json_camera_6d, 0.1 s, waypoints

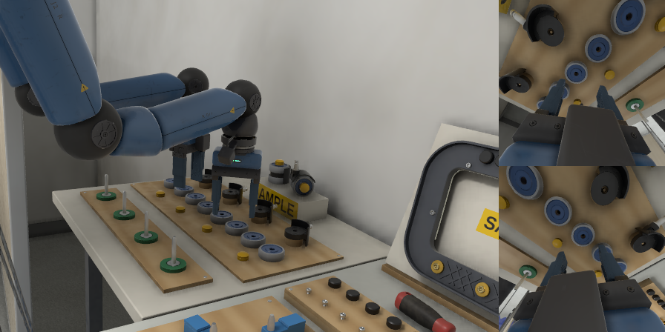R -31 87 1025, -7 96 26, 100 8 -3, 63. L -145 30 1197, -7 96 26, -45 20 -87, 62. Base. Camera 417, 7 -96 -27
{"right": {"position": [-0.031, 0.087, 1.025], "rotation": [0.048, -0.259, 0.965, 0.996, 0.083, -0.027], "gripper": 0.063}, "left": {"position": [-0.145, 0.030, 1.197], "rotation": [0.890, 0.181, -0.420, -0.451, 0.201, -0.870], "gripper": 0.062}, "base": [0.000, 0.000, 0.000]}

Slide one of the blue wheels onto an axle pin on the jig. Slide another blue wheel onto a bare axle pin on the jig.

{"right": {"position": [-0.023, 0.086, 1.039], "rotation": [-0.037, -0.271, 0.962, 0.996, 0.063, 0.056], "gripper": 0.063}, "left": {"position": [-0.133, 0.031, 1.209], "rotation": [0.839, 0.204, -0.504, -0.539, 0.188, -0.821], "gripper": 0.062}, "base": [0.000, 0.001, 0.000]}
